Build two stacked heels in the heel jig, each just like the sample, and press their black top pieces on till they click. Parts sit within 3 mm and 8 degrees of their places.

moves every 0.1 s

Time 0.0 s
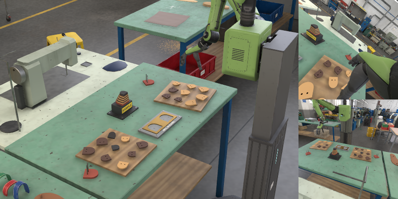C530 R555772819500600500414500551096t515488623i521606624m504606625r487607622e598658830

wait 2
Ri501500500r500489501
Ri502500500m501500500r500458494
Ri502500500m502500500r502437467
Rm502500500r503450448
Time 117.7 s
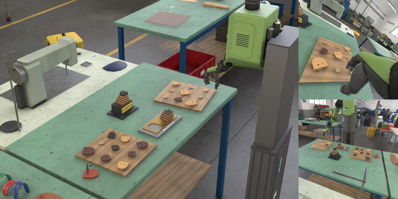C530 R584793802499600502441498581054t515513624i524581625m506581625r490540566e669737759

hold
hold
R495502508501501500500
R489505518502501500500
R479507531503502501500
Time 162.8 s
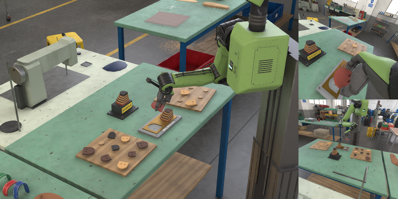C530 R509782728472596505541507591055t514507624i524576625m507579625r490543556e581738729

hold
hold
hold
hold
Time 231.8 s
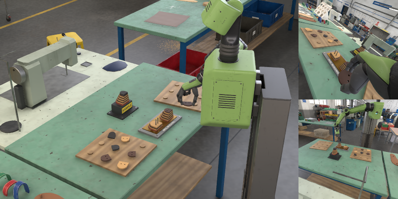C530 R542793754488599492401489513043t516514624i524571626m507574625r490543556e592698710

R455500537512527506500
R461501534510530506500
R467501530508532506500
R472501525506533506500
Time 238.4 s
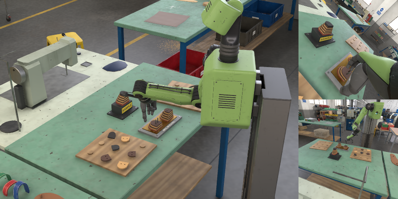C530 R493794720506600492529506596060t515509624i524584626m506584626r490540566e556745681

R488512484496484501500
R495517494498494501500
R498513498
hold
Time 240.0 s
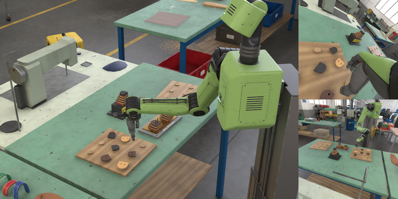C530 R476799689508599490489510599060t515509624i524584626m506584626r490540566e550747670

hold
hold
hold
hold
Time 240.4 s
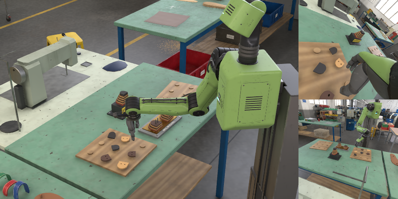C530 R476799690508599490489510599060t515509624i524584626m506584626r490540566e550747670

R498502494499495500500 B500500500
R494504488498488501500
R489506479498479502500
R485506471498472503500
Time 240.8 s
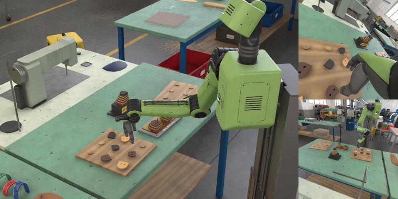C530 R472801683509599490466512593060t515509624i524584626m506584626r490540566e551749668

R484506465499468504500
R485505463500467505500
R489507462501467505500
R492509460502468505500
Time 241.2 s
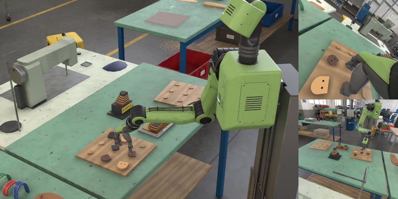C530 R467804668507600495426508566060t515509624i524584626m506584626r490540566e556753663

R496509460503468506500
R499508462505470506500
R500507472504478505500
R499506482502487504500
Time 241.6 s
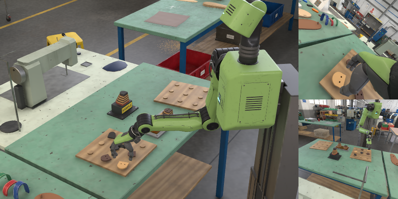C530 R466807655500600502406499534060t515509624i524584626m506584626r490540566e562756656

R499504491501494502500
hold
hold
hold
R501510499499500500500
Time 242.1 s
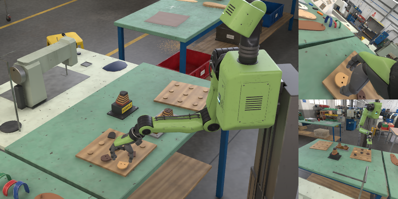C530 R465808653498600503405498531060t515509624i524584626m506584626r490540566e563757654

R501519499499499500500
R500519499
R500513500
R500507500
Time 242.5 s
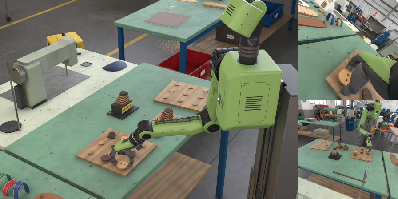C530 R466815653499600501405498530060t515509624i524584626m506584626r490540566e563757653

R500502500500500501500
hold
R501500500500500500500
hold
hold
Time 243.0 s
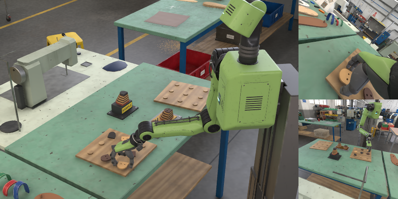C530 R466815653498600501404498529060t515509624i524584626m506584626r490540566e563757653

Rt500505500i500496500m500495500
R499499500
Ri500496500m500495500
Rt500504500i500495500m500495500
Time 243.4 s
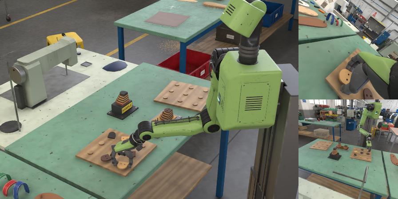C530 R465815653498600501404498530050t515514625i524580626m506578626r490540566e563757653

Rt500504500i500495500m500495500
Rt500504500i500495500m500495500
Rt500504500i500494500m500494500
Rt500499500i500494500m500500499
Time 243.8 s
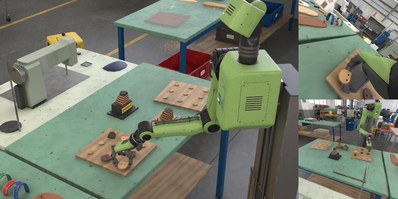C530 R465815653498600501404498530043t515516625i524574626m506574626r490540566e563757653

Rt500502499i500499499m500499499
Rt501514498i499495499m500494498r500500499
Rt502527494i499490497m500488496r500500497
Rt502533491i498484496m500484495
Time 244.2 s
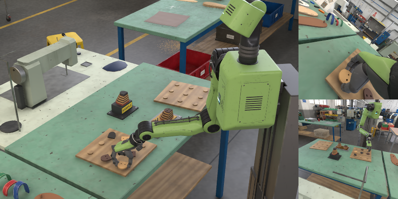C530 R465815653498600501404498530040t516518624i524573625m506573625r490540564e563757653

Rr500500497
Ri498484496m499484495r500500497
hold
Rr500500497
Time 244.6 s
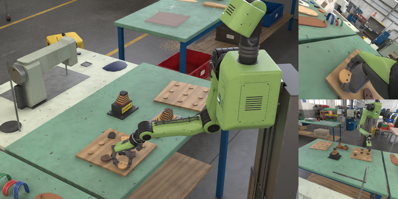C530 R465815653498600501404498530040t515518624i523573625m505573625r490540560e563757653

hold
Rr500501497
hold
hold
Rr500501499
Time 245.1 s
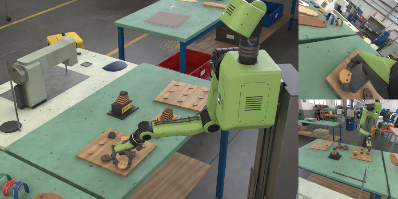C530 R465815653498600501404498530040t515518624i523573625m505573625r490541557e563757653

hold
R500491500
R500476499501501500500r500501499
R501473499
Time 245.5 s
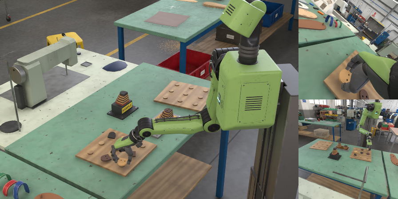C530 R465809653498600502405497530040t515518624i523573625m505573625r490542556e563757654

R501485500
R500497500500500500500
hold
hold
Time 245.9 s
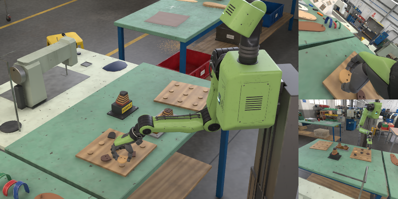C530 R466807653498600502405497530040t515518624i523573625m505573625r490543556e564757654

B500500495
B499500481
R501500501 B498500463
B498500452
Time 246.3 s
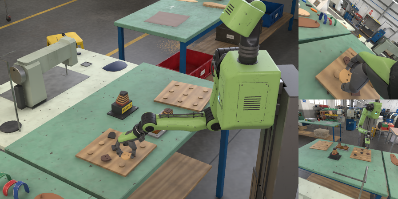C530 R471807662498600503407497537040t515518624i523573625m505573625r490543556e568757656

B498500453
B498500465
B499500484
hold
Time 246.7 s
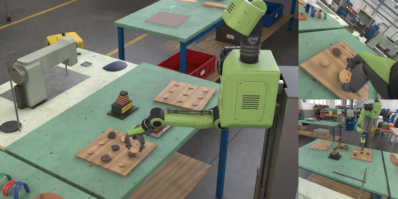C530 R479807672498600503411497545040t515518624i523573625m505573625r490543556e576757658

R499500499
hold
R500499500
hold
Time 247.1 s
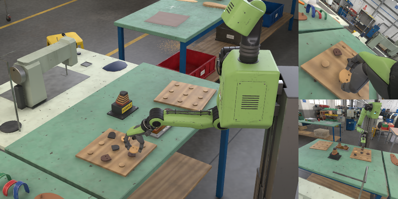C530 R478807671498600503411497545040t515518624i523573625m505573625r490543556e575757658

hold
hold
R500490502500502500500
R501479507500505499500
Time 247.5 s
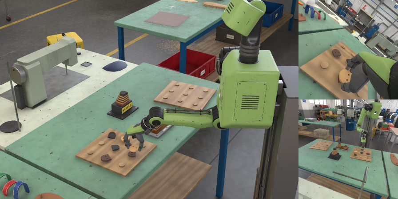C530 R478804672498600503412497547040t515518624i523573625m505573625r490543556e575757658

R500472522498515498500
R499471537497526497500
R500478546496531497500
R503489548497533498500
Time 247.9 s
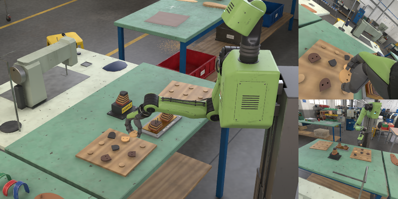C530 R479794688502600498435503576040t515518624i523573625m505573625r490543556e569752668

R509495549498533499500
R514497549499533499500t501531491
R518498547500533499500
R521499545501533499500
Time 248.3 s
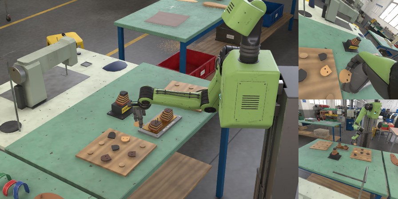C530 R485793708501600495480505598040t515518624i523573625m505573625r490543556e564747676

R524500543502533499500
R528501541503533498500
R531503537504532498500
R533505533505532499500
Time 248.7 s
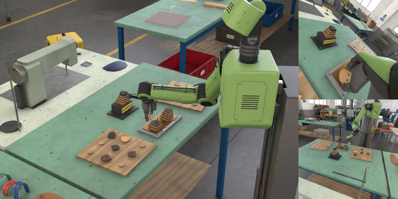C530 R496795724502600499529501596040t515518624i523573625m505573625r490543556e561742682

R530510528505528500500
R524513523504522500500
R514512512502513500500
R505509504
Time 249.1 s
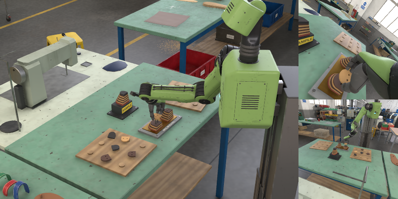C530 R504800732501600502554497584040t515518624i523573625m505573625r490543556e559740684

R501504500500500501500
hold
hold
hold
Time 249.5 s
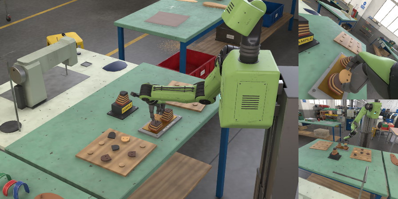C530 R505800732501600503554497584040t515518624i523573625m505573625r490543556e560740683

R500502500499501499500
R500503500m501483494
R500503499499501500500
R501503500
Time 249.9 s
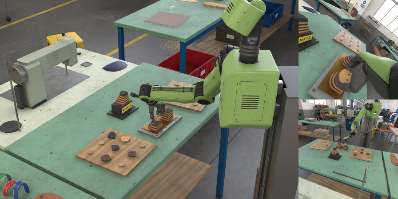C530 R505802732502600501555498584040t514518624i524573625m507573625r490543556e558740683

R500503500
R500503500
hold
hold
hold
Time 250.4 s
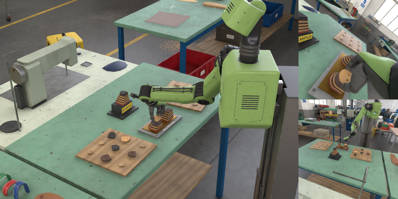C530 R505803733501600501555498584040t514518624i524573625m507573625r490543556e558741683

R500506500499500500500
R501511500499500501500
R500513499499500501500t503531491
R500511500
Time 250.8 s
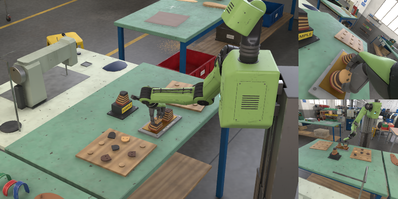C530 R505807732500600500555500584040t514518624i524573625m507573625r490543556e557741682

R500506500
R500502499500500500500
hold
hold
Rt502524494i499488498m499487496
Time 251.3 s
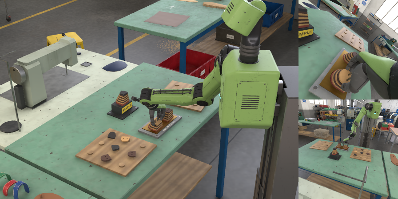C530 R505808732500600499555501584040t515518624i524573625m507573625r490543556e557741681

Rt501508499i500496500m500496499
R500499500t500499500i500501500m500501500
Rt500498500i499502500m500502500
Rt500497500i499503500m500503500
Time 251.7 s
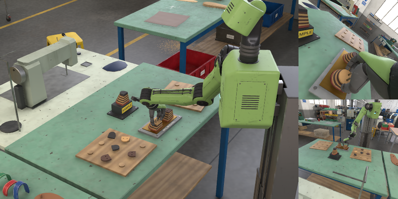C530 R505808732500600499555501584044t515516624i524575625m507575625r490543556e557741681

Rt500497500i500504500m500504500
Rt500494500i500507500m500507500r500498504
Rt500496500r500497506
Rt500498500r500497507
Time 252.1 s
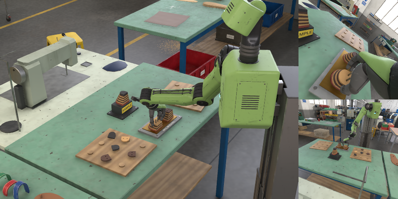C530 R505808732500600499555501584056t515511624i523581626m507581625r490541559e557741681

Rr500499506
Rr500501504
hold
hold
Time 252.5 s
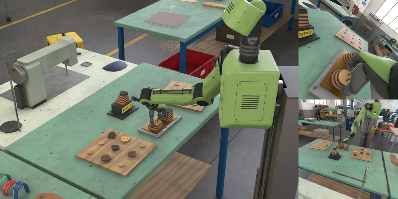C530 R505808732500600499555501584057t515511624i523582626m507582625r490541565e557741681

Rr500500501
R500499500
R500493500
R501486500502499499500
R507477500505492498500
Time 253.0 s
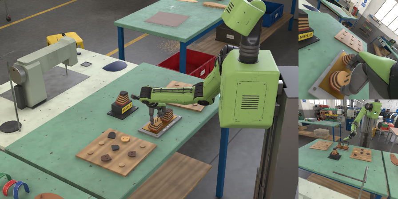C530 R505804733501600501553498585057t515511624i523582626m507582625r490540566e558741682

R514471498507484497500
R520475491508476497500
R522483483507471497500
R517490480504474497500
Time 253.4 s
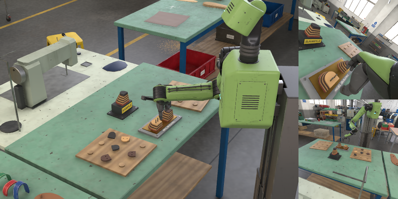C530 R514794728503599513519487597057t515511624i523582626m507582625r490540566e579738688

R510494483502483498500
R503498490500492499500
R500500496500497499500
hold
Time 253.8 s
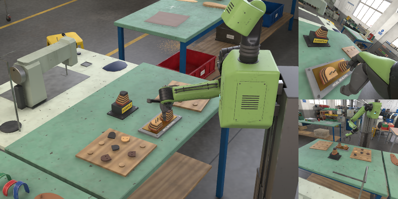C530 R515793725503599514507486599057t515511624i523582626m507582625r490540566e586736690

hold
B501500503
B502500513
B504500528
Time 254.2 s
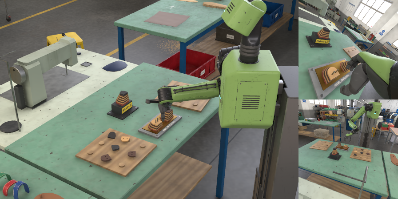C530 R512793723502599514505486599057t515511624i523582626m507582625r490540566e584736690

R497500499 B506500543
B508500555
B510501564
R499500499500500500500 B511501570
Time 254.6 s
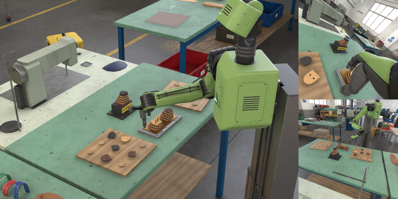C530 R485793707500599514488486598057t515511624i523582626m507582625r490540566e565736688

B511501572
B511501572
B511501569
B510501563
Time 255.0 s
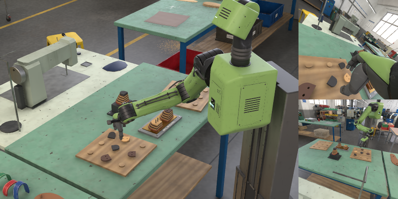C530 R457793681497599514467486594057t515511624i523582626m507582625r490540566e539736679

B508500553
B506500541
B504500527
R502500501 B502500513
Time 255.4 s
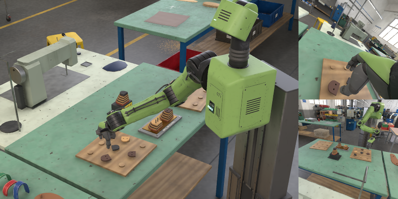C530 R445793666496599513457486589057t515511624i523582626m507582625r490540566e524736671

R502500502
hold
hold
hold
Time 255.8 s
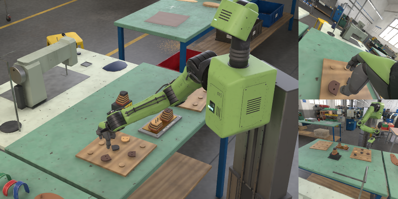C530 R446793666495599513457486589057t515511624i523582626m507582625r490540566e524736671

R500500499
hold
hold
R500517501497500499500
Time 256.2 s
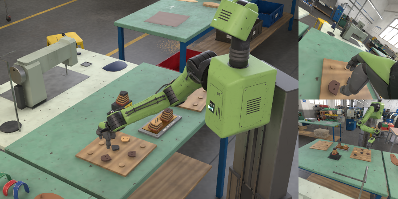C530 R446794666495599513457486589057t515511624i523582626m507582625r490540566e524736671

R499535502495499498500
R499542501494499498500
R499539500494499499500
R500531500495499499500
